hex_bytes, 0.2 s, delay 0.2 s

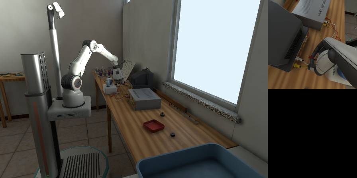R -110 470 1730, 26 84 48, 17 45 -88, 0, tips 26 53 154, 26 79 156, 9 64 89, -14 61 79, -31 59 72. Base. Camera 1358, 1 30 96, 100 -2 0

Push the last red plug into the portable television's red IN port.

80380880A7FD8157F7FFC800800800800800800800800800800800800800800800800800800
